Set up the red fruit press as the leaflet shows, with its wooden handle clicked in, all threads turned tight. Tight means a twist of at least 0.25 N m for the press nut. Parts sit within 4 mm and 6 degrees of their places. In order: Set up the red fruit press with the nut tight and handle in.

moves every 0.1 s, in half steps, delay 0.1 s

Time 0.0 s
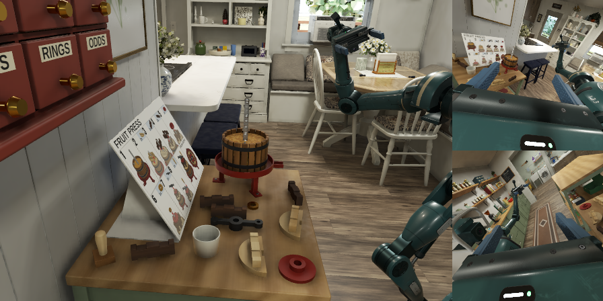C524 R611528532511507401409541493110e632593597 L633529383442506581581490558110e708583363

hold
B503500497
B512500488
B525500475
B538500462
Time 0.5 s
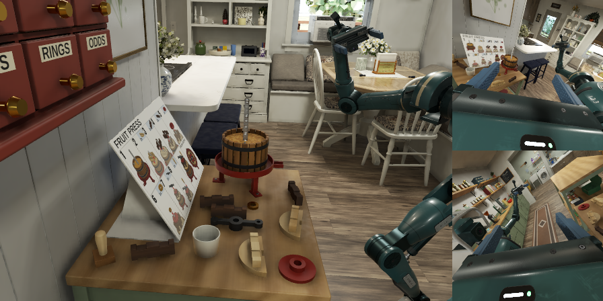C524 R609528533509507401409541495110e632593597 L629529384444506582582491557110e704583362

B548500452
B556499443
B562498438
B566498434
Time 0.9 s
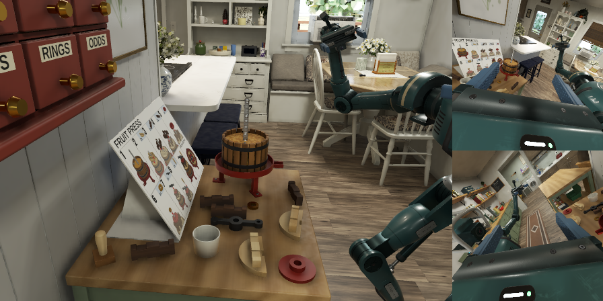C524 R596528540494508400409541508110e629593600 L593529390457506590589490544110e669583358

B567498433
B564498434
B559498439
B553498446
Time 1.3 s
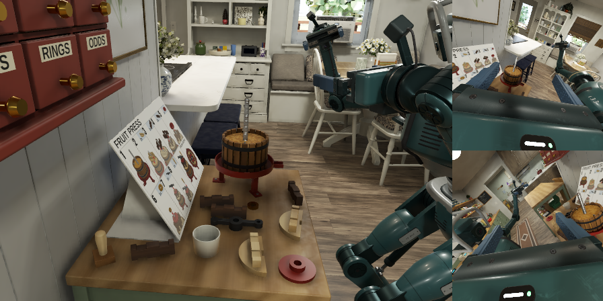C524 R581528554475508403413542526110e625593606 L549529407475507597596490526110e617583361

B545499455
B534500465
B522500477
B510500489
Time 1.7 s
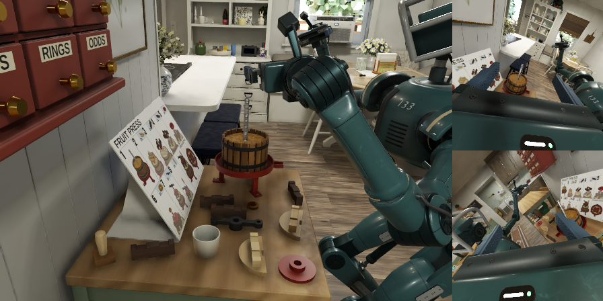C524 R573528564463507407417542536110e623593611 L523529422487507599599490513110e582583369

hold
hold
hold
hold
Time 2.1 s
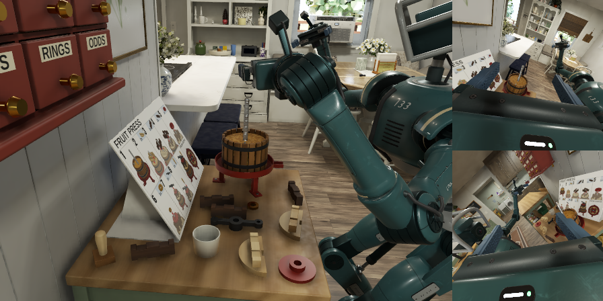C524 R573528564462507408417541537110e623593611 L522529423488506599599490513110e577583370

hold
hold
L497510501500492496460
L495520502499482488460
L495528502499476484460
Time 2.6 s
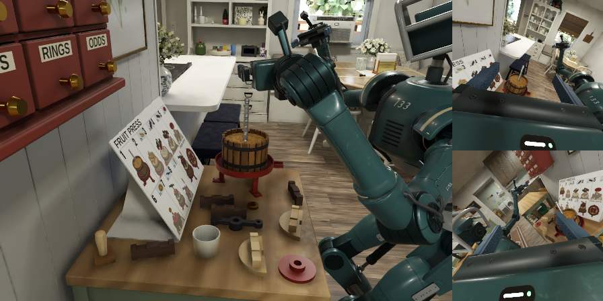C524 R573528565462507408417541537110e623593611 L521530424486507599598489514107e578583369

L493532501499472484460
L491536500500468482460
L491538500500468482460
L493540501500468479500
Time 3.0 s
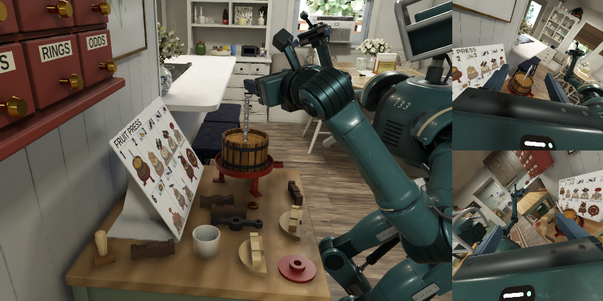C524 R573528564462507408417541537110e623593611 L520537424467510594591478534071e587587363

L493540501500468479500
L492540498500466479500
L492540498500466479500
L494540499500468479500
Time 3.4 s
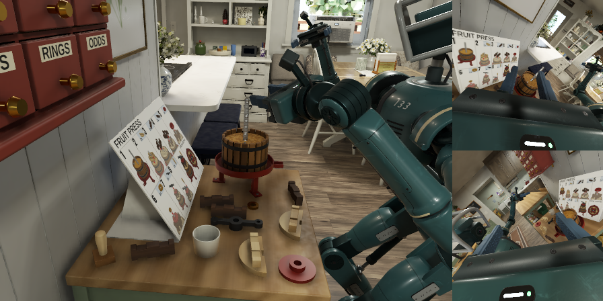C524 R573528564462507408417541537110e623593611 L518545424448516584576465554040e598586356

L494540499499468481500
L493540496499466481500
L495540497500466479500
L495540497500468479500
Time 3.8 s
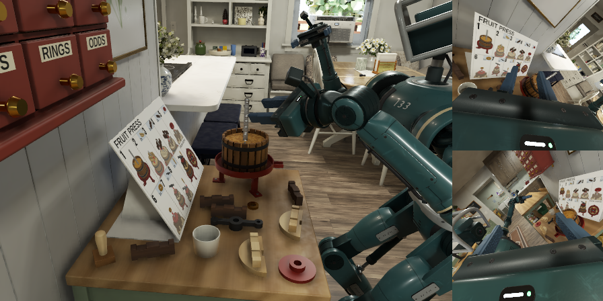C524 R573528564462507408417541537110e623593611 L516554424432525569555456571040e607580351

L495540497500468479500
L496540495500466479500
L497542496500466479500
L497540496500466479500
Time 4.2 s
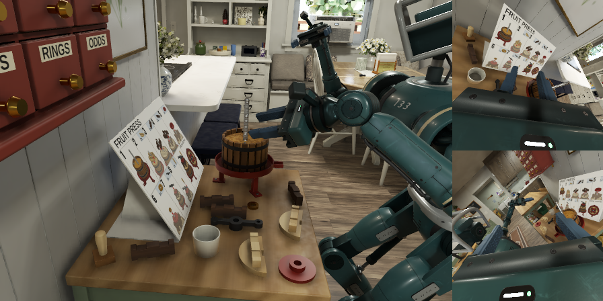C524 R573528564462507408417541537110e623593611 L515562423422537551530450581040e607579351

L496540495500466479500
L497540496501466480500
L499542497500466479500
L499542497500468479500
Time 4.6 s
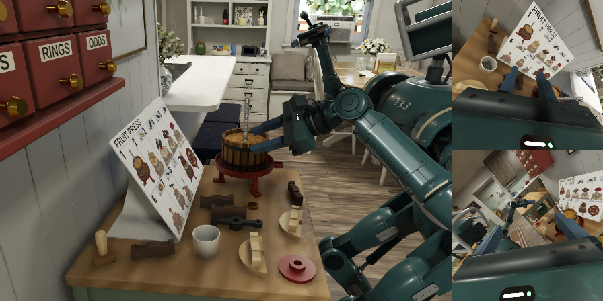C524 R573528564462507408417541537110e623593611 L515571422418548531502447585040e601581354

L499540497500468479500
L499542497500466479500
L501540498499466481500
L502542496499468481500
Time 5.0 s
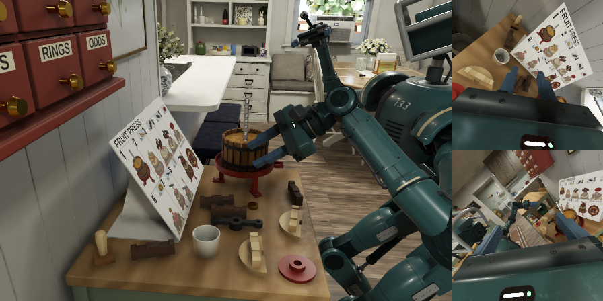C524 R573528564462507408417541537110e623593611 L515580422421561512473449582040e591584359

L502540496500468479500
L502542496500466479500
L503540499500466479500
L504540497500468479500e466492530
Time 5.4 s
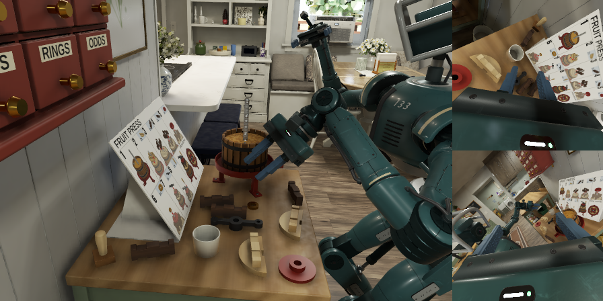C524 R573528564462508408417541537110e623593611 L515588421430571493447455572040e582586366

L505540498500468479500e474476520
L505540498500468479500e476472519
L504540500500468479500e476472519
L504540500500468479500e476470519
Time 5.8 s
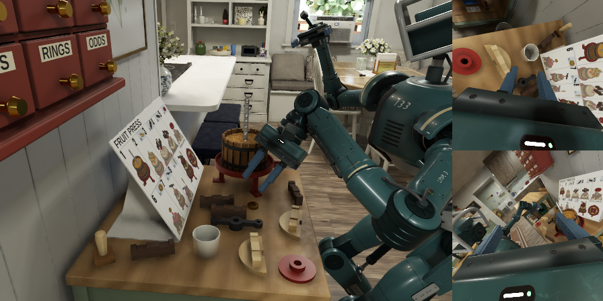C524 R573528564462507408417541537110e623593611 L516597421445581478426465557040e576583371

L504538500500466479500e478474520
L505538498500466479500e478476525
L506540501500468479500e479474523
L506540501499468481500e478472525
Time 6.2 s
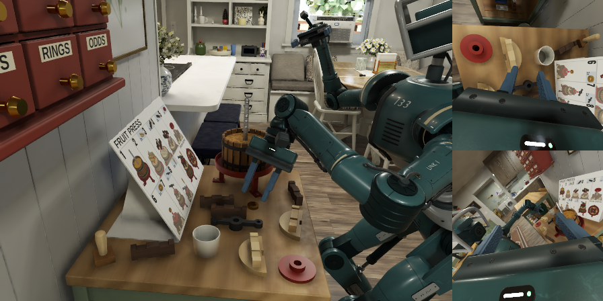C524 R573528565462507408417541537110e623593611 L517605421465588467410478537040e571578376

L506536501499468481500e481478524
L508532502499470481500e481480524
L508530502500474482500e484484521
L505526503500476487500e486488518
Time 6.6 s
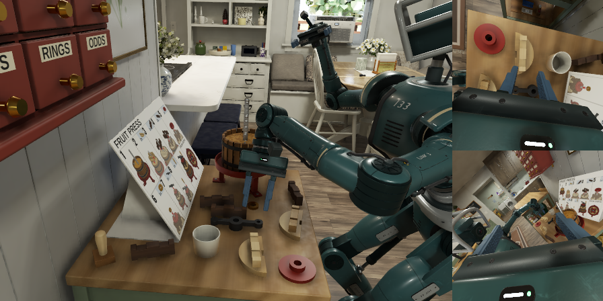C524 R573528564462507408417541537110e623593611 L518613421486591460401492514040e567573381

Re498500499 L504522502501480489500e489488517
L502514501e493494510
L500504500499498497500e497498505
L500500500500500500500e498498504
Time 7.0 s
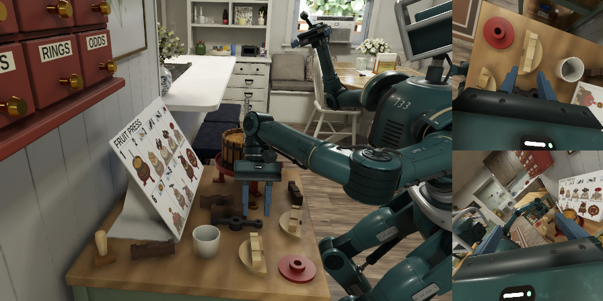C524 R573528565462507408417541537110e623593611 L519618421499591459400500501040e565571384

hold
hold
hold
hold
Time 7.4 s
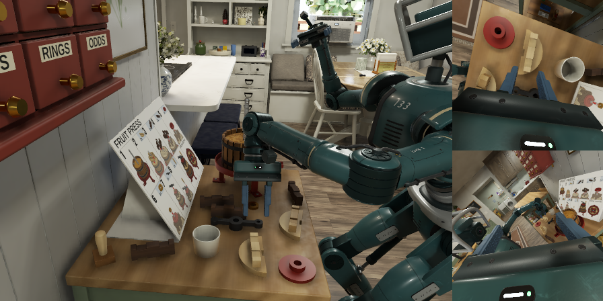C524 R573528564462507408417541537110e623593611 L519618421500591459400500501040e565570384

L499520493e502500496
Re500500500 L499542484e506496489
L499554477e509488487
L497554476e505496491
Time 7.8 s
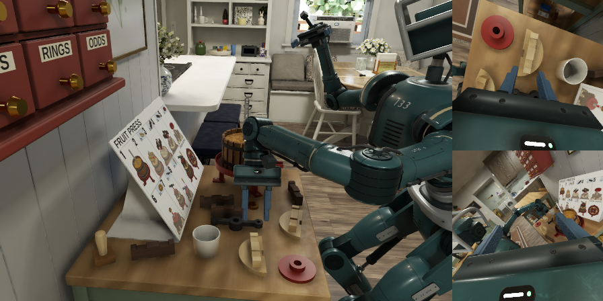C524 R573528564462507408417541537110e623593611 L519622420500591459400500501040e566570383

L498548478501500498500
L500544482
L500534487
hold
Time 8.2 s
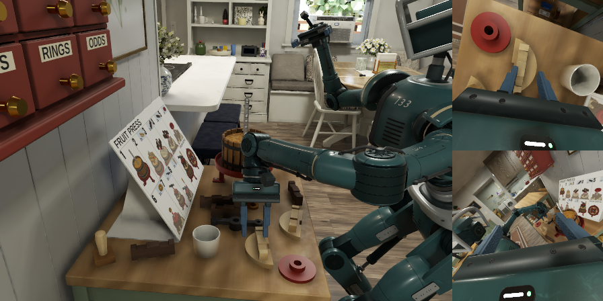C524 R574528565462507408417541537110e623593611 L519630416500592460400500501040e567570382

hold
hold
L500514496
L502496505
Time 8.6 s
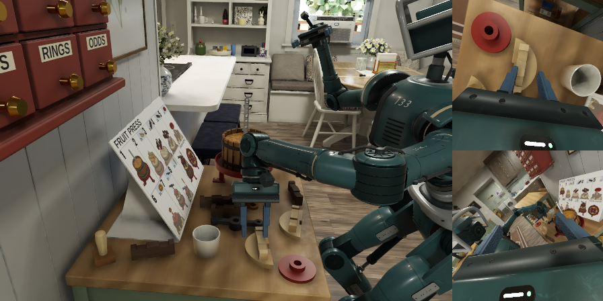C524 R574528565462507408417541537110e623593611 L519630416501592460400501500040e567570382

L508476524498498504500
L514460541e492472516
L518468543498496504500e489466521
L516486533e490480519
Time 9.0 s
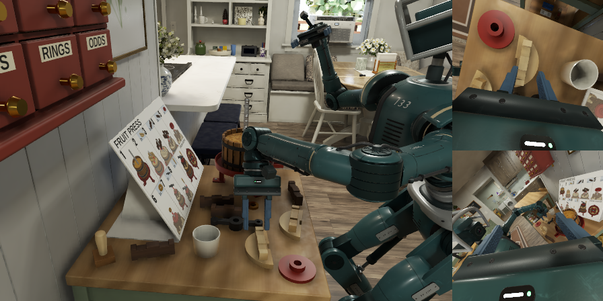C524 R573528564462508408417541537110e623593611 L520625421501591459400500499040e565568384

L510496519e494492511
L503500506500498500500
L500500500
hold
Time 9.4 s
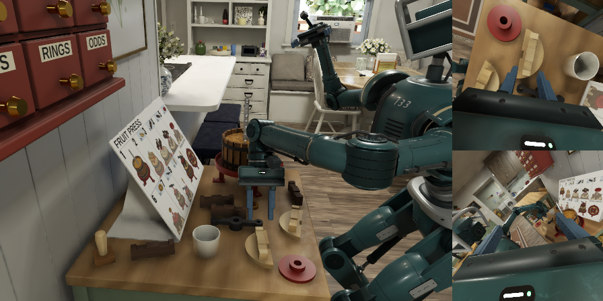C524 R573528564462507408417541537110e623593611 L522624425501591459400499497040e564565386

L500502500
L500514496
L499526488
L499536484
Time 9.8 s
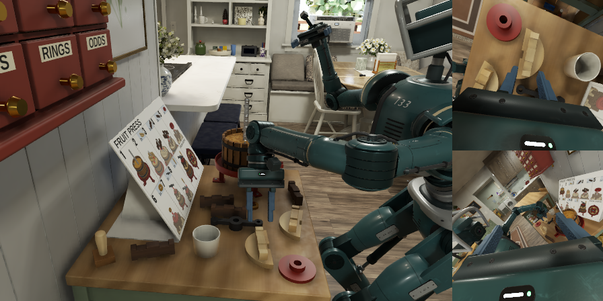C524 R573528565462507408417541537110e623593611 L522625425501591459400500497040e564565386

L499536484503502499500
L501534485
L502526488
L501516494
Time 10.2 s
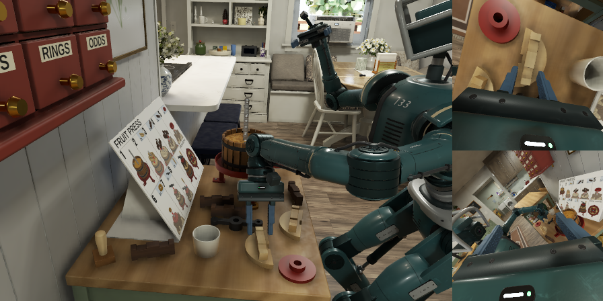C524 R573528564462507408417541537110e623593611 L523633421501591460400500498040e565569384

hold
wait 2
L500500500500500500460
hold
hold
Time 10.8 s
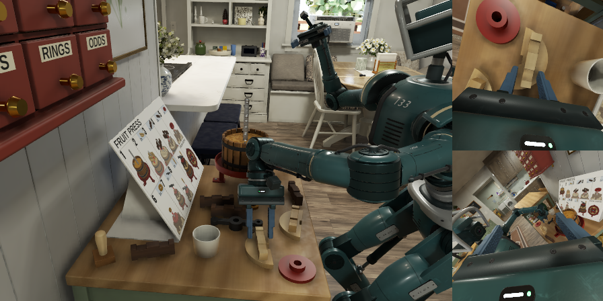C524 R573528564462507408417541537110e623593611 L523634421501591460400500498040e565570384

hold
hold
hold
L499486502
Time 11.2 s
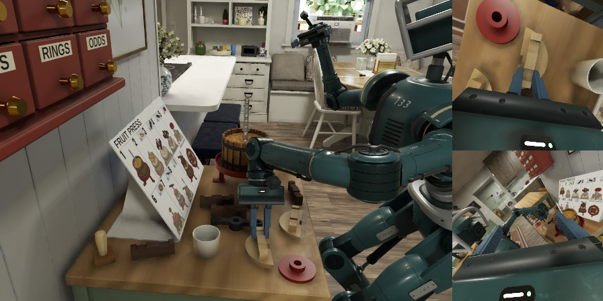C524 R573528564462507408417541537110e623593611 L523634421501591460400500498020e565570384

L500462504500506500500
L502446510500516500500
L504448518500526500500
L504458522500534500500
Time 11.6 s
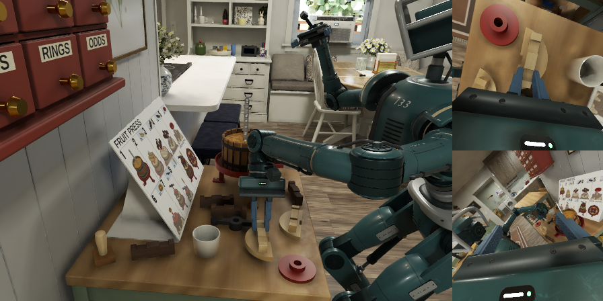C524 R573528564462507408417541537110e623593611 L523627422499592460400500503020e566567383

L505464525500538500500
L504470527500538500500
L504472527500538500500
L506472528498540499500
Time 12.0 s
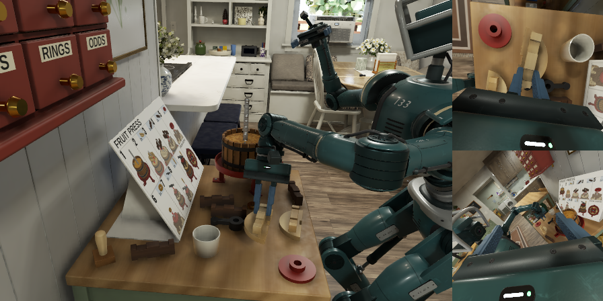C524 R573528564462507408417541537110e623593611 L524620427488592462404500529020e566563383

L506472528500540500500
L506472528500538500500e503482499
L504472527500538500500e504478502
L506472528500538500500
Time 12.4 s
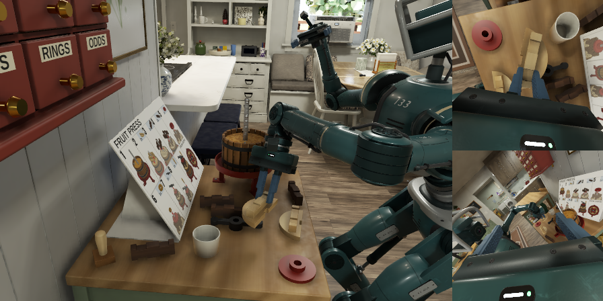C524 R573528564462507408417541537110e623593611 L525614433478592466417500555020e567560383

L506474528500538500500
L506472528500538500500
L506472528500540500500
L507472531500540500500
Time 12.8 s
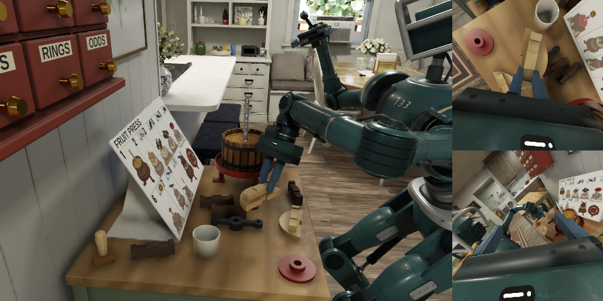C524 R573528564462508408417541537110e623593611 L526608439469591474436500577020e568556383

L507472531500538500500
L507472529500538500500
L507472529500538500500
L507472529500538500500
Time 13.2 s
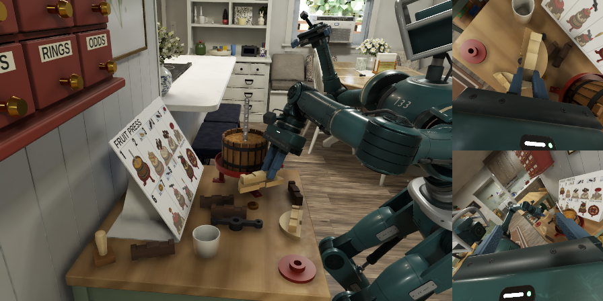C524 R573528564462507408417541537110e623593611 L527602445463591484460500592020e568554382

L507472531500540500500
L507472529500540500500
L509472530500538500500
L509472530502538501500e504486500
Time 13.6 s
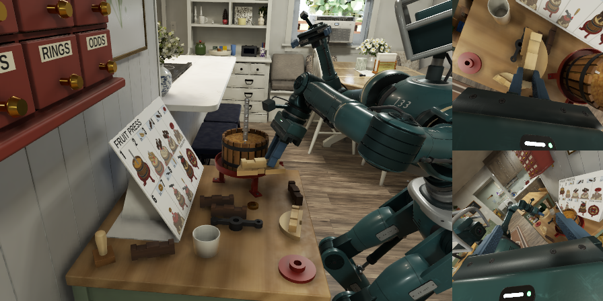C524 R573528564462507408417541537110e623593611 L529596451460591495488500599020e569553382

L509472530500538500500
L509472530500538500500
L509472530500538500500
L509472530500538500500
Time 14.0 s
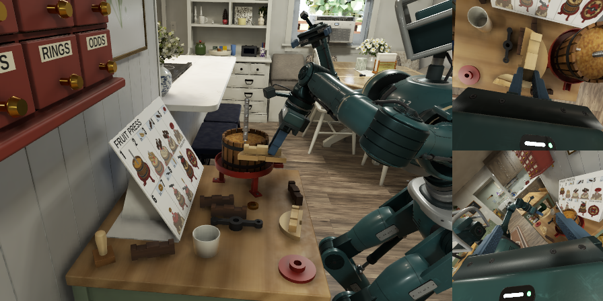C524 R573528564462507408417541537110e623593611 L531590458460591506516500599020e570551382

L509472530500540500500
L509472530500540500500
L510472528502538501500
L512472529502538501500
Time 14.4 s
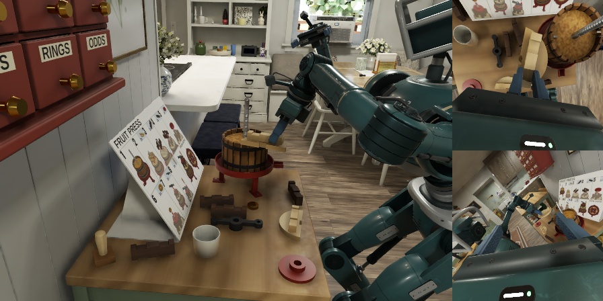C524 R573528564462507408417541537110e623593611 L533584464464591518544500590020e569550383

L512474529500538500500
L509474530500538500500
L509476530500540500500
L507478529500540500500
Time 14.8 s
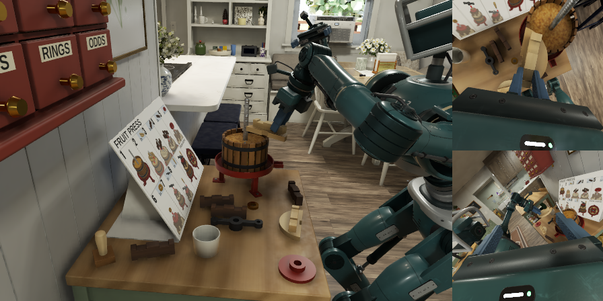C524 R573528564462507408417541537110e623593611 L535579470470591527567500574020e568550385

L507480529500538500500
L503488529500538500500
L499498529500538500500
L493506530500538500500
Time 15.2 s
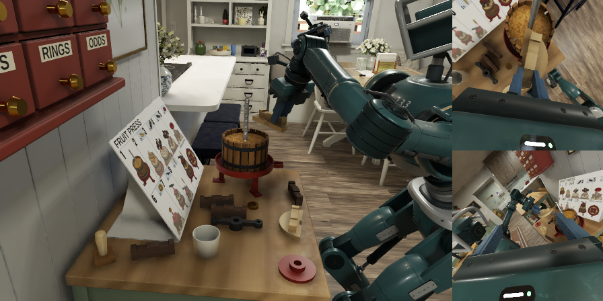C524 R573528564462507408417541537110e623593611 L536575476479591535586500552020e565550389

L490512531501538498500
L486516531500538500500
L486518531502538501500
L487518529502538501500
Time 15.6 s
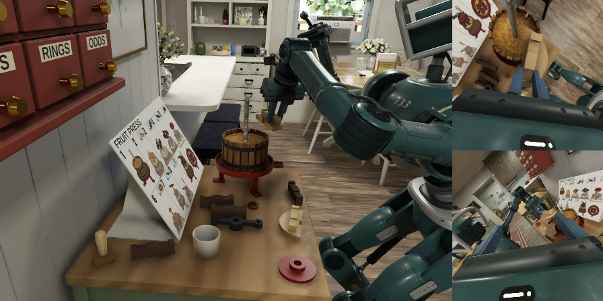C524 R573528564462507408417541537110e623593611 L534577483490591539597500526020e562553395

L488518527500538500500
L490514524500532500500
L492512519500524500500
L494506511502516501500
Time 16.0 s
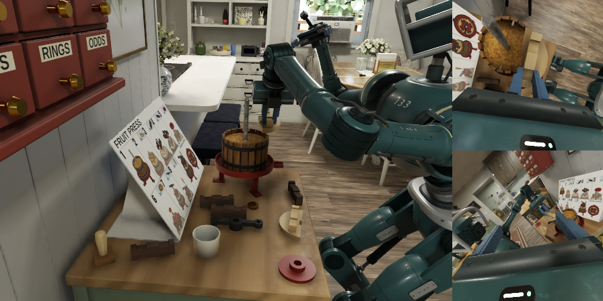C524 R573528564462507408417541537110e623593611 L532581489501591541600500499020e558557402

hold
L499500502
hold
hold
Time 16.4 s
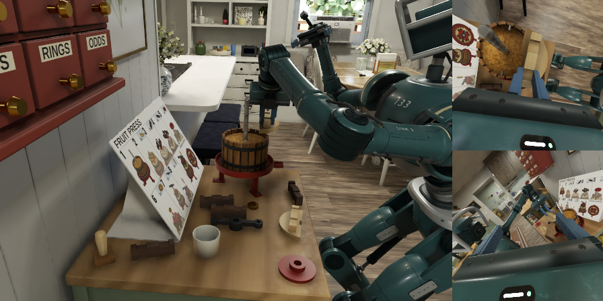C524 R573528564462507408417541537110e623593611 L531581490503591541600500492020e558558404

L488508505498500499500
L477518513
L470524518
L467524519
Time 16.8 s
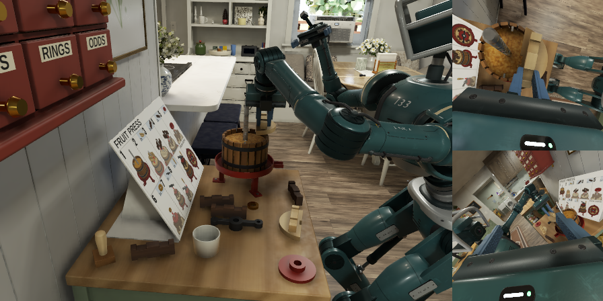C524 R573528564462507408417541537110e623593611 L528584492504591540600499492020e557559406

L471522516
L477520513
L487518507
L496520503e501502498
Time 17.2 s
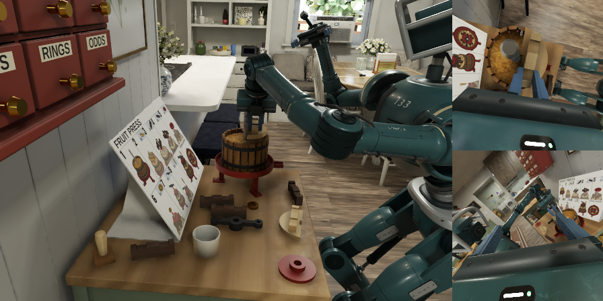C524 R573528564462507408417541537110e623593611 L522589495504591540600500492020e556561411

L500522500
L500520500
L501520498
L501518498
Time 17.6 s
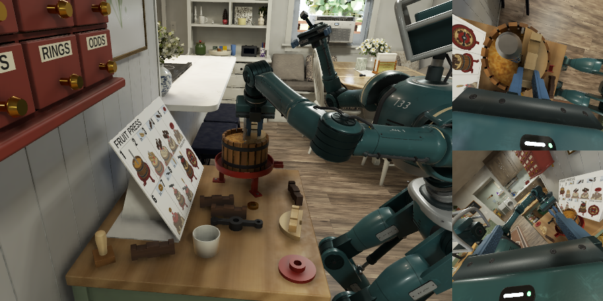C524 R573528564462508408417541537110e623593611 L522593495503591540600500492020e556562410

L500510500
hold
hold
L500502500
hold
L500504500
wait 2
L502504501500500500515
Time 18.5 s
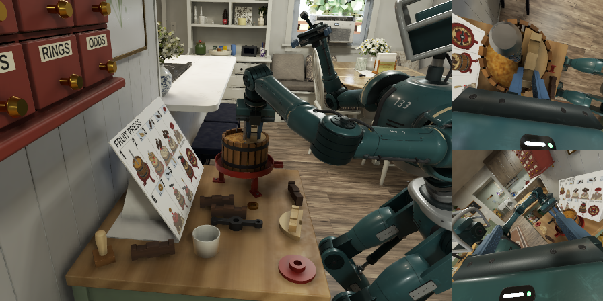C524 R573528564462507408417541537110e623593611 L522595495503591541600500492020e556563409

hold
hold
hold
hold
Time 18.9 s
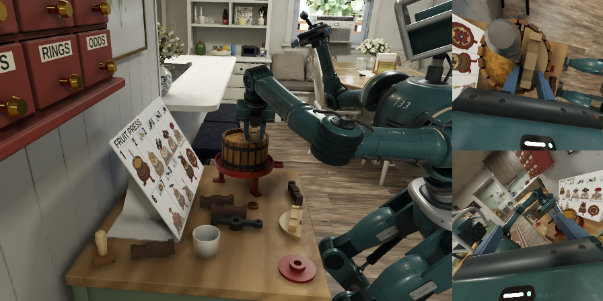C524 R573528564462507408417541537110e623593611 L522596495503591541600500492035e556564409

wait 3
L500498500
hold
L500498500
hold
hold
L499476488500500500506
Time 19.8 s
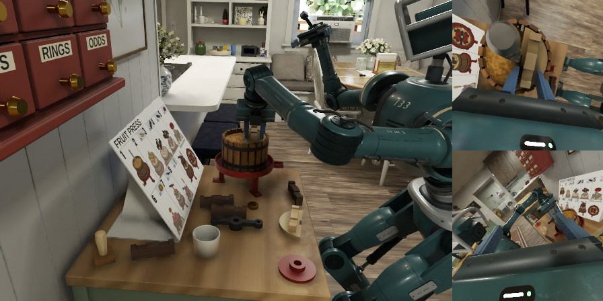C524 R573528564462507408417541537110e623593611 L522595495503591541600500492035e556563409

L501458473
L508468446500502500500
L521498421500506500500
L530528409501506498500
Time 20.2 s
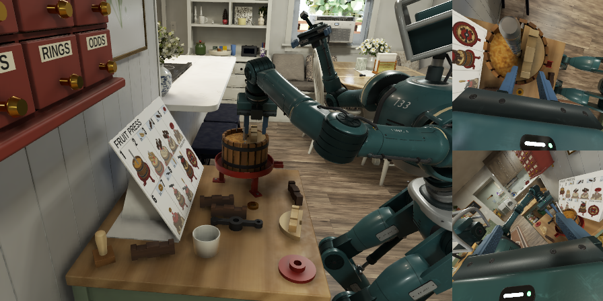C524 R573528565462507408417541537110e623593611 L523589490503591541600500491041e557561405

L534548409503508499500
L536558410503508499500
L534560409501508498500
L534560409501510498500
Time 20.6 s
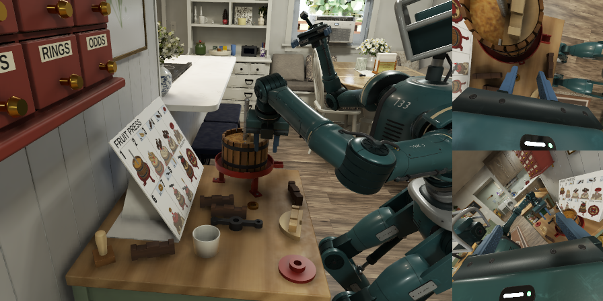C524 R573528565462507408417541537110e623593611 L530598470505591542599500486041e564568386

L536558410501510498500
L537558409503508499500
L534558409503508499500e572514432
L532556413501508498500
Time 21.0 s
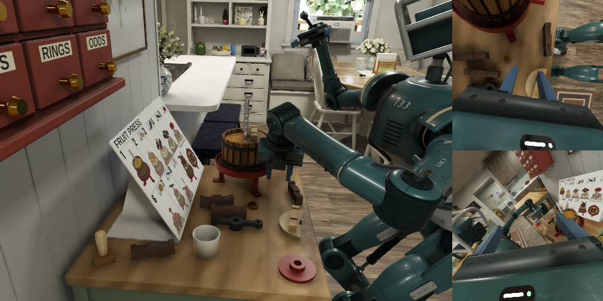C524 R573528564462507408417541537110e623593611 L537610451508590543598500480041e577575369

L531552419501508498500
L525544434501506498500
L520530454501504498500
L510516476
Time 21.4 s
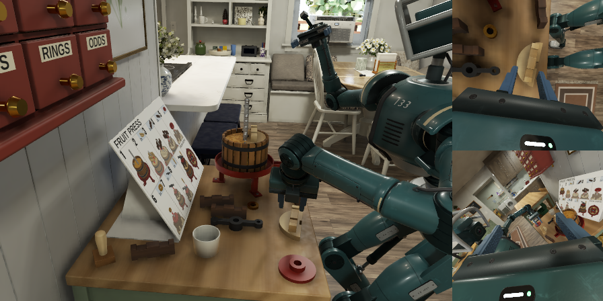C524 R573528564462507408417541537110e623593611 L544621434511589544597500475041e591577358

hold
hold
hold
L500512504
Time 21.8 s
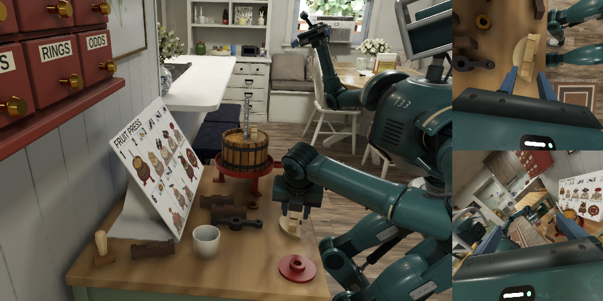C524 R573528564462507408417541537110e623593611 L545623431512589544597500474041e594577357

L501526512
L501536516
L502538517
L502534514
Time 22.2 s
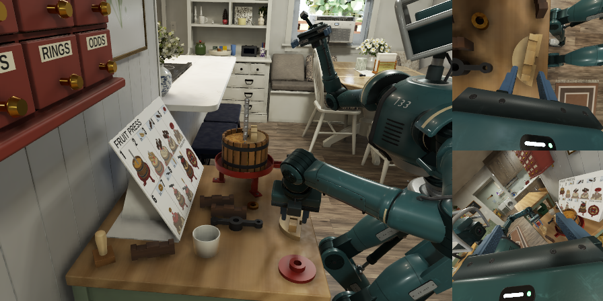C524 R573528564462507408417541537110e623593611 L545629434512589544597499474041e593579358

L503526511
L501514507501500503500
hold
L500500500500500500500
